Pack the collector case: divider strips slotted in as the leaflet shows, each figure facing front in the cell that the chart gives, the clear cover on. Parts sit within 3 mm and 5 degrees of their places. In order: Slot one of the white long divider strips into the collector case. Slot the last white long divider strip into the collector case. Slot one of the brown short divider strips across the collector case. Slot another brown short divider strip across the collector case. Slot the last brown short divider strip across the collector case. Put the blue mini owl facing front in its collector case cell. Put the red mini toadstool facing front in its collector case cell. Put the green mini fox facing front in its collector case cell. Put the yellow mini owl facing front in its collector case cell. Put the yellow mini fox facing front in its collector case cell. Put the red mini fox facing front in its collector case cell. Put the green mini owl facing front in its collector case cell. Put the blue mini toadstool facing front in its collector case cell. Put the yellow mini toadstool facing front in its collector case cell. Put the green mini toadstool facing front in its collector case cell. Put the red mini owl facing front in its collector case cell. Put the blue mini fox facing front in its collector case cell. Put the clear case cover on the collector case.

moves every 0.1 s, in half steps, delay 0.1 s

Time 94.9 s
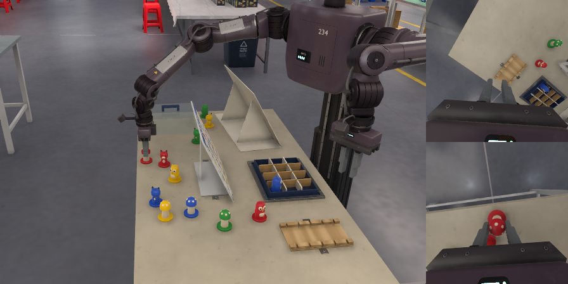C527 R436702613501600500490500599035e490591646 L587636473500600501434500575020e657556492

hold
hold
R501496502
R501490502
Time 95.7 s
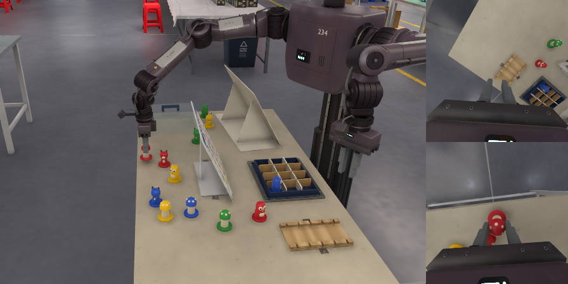C527 R436696613500600499488501599035e489586650 L587636473500600501434500575020e657556492

R533388493500492500500
R543384489502490499500e506438535
R555384485502490499500e509440532
R565388481502490499500
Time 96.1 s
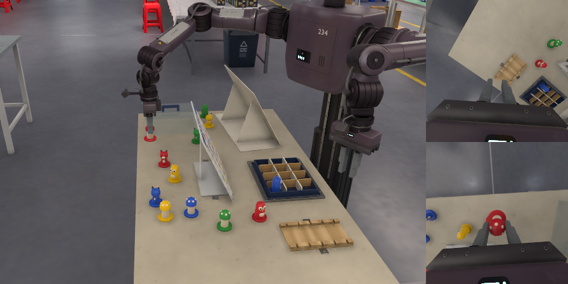C527 R443672611499600499481501598035e490573661 L587636473500600501434500575020e657556492

R573394478502490499500
R580400477500490497500e513454518
R586410475500488497500e515440508
R593418471502488499500e516436500
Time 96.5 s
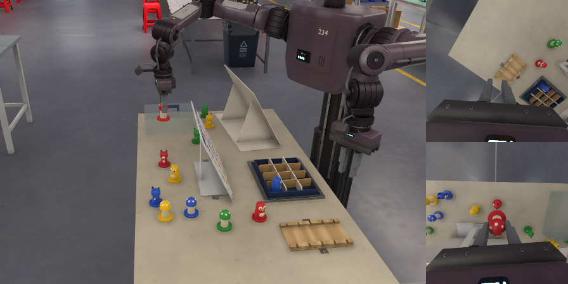C527 R458649606499600499474500596035e493562670 L587636473500600501434500575020e657556492

R603436467502488499500e514446491
R611458467500488497500e514450486
R615486466500488497500e506464476
R617510464500488500500e497482466 L501498502
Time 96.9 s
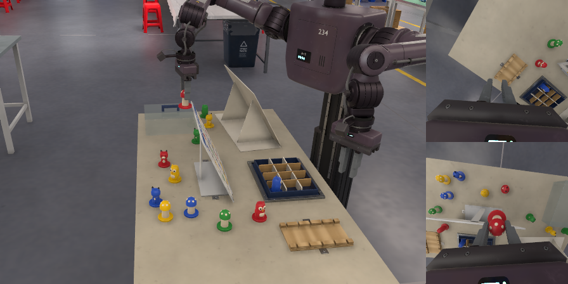C527 R480635599499600500464500593035e497550670 L587636473500600501434500575020e657556492

R615534466500488500500e490496451
R612552465500488497500e485504439
R608564466500488497500
R603570467499490498500
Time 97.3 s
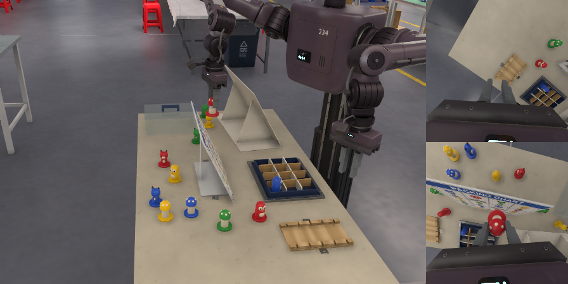C527 R505641591499600500456500590035e495548660 L587636473500600501434500575020e657556492

R602572469499490498500
R603572470499490498500
R603572470497490500500
R600572470498490501500
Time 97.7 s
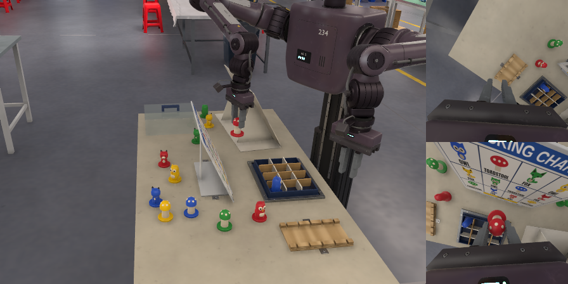C527 R528657584500600500449500586035e493554639 L587636473500600501434500575020e657556492

R596574471500490500500
R590576473499490498500
R577574479499490498500
R559572487500492500500
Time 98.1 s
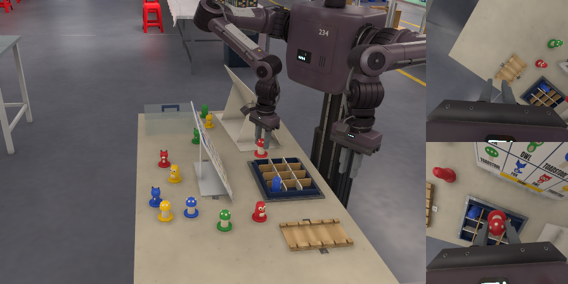C527 R549674576500600500442500582035e498567613 L587636472500600501434499575020e657556492

R538560492498494501500
R519544497497496500500
R506524500499498498500
R501510502
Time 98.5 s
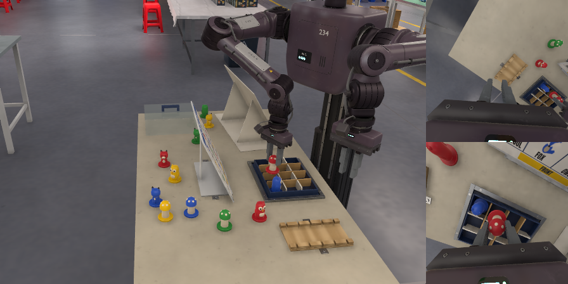C527 R559688574500600500438500579035e504578602 L587636473500600501434499575020e657556492

hold
R500500503
hold
hold
hold
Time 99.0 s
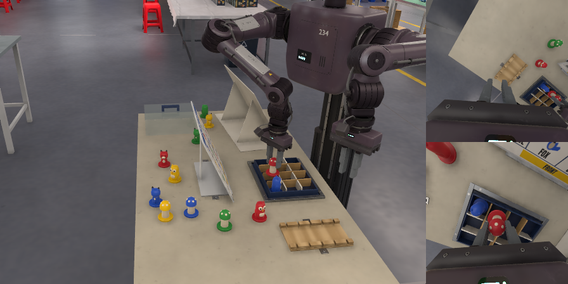C527 R559690574500600500438500579035e504579602 L587636473500600501434499575020e657556492

hold
hold
R498498504
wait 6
R500502503
R501508502
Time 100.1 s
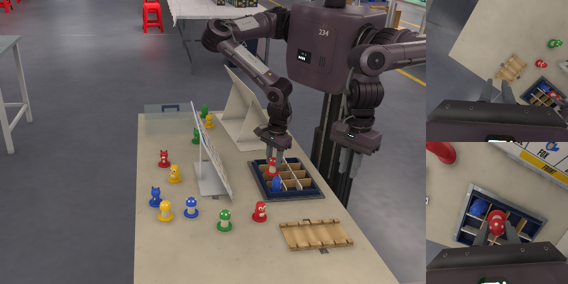C527 R559690574500600500438500579035e504579603 L587636473500600501434499575020e657556492

R501518502
R501524502
R503530503
R503534503502500499500
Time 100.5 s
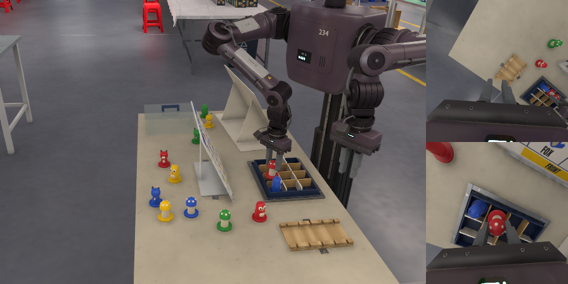C527 R559693574500600500438500579035e505582602 L587636473500600501434499575020e657556492

R500532503e509516492
R500526503
R500516503498500501500
R500508503
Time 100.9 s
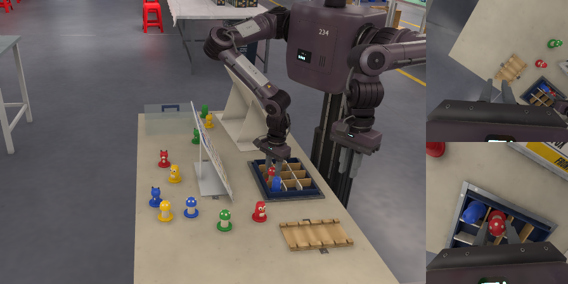C527 R559700574501600501438500579035e506586601 L587636473500600501434499575020e657555492

hold
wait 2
R500500503
hold
hold
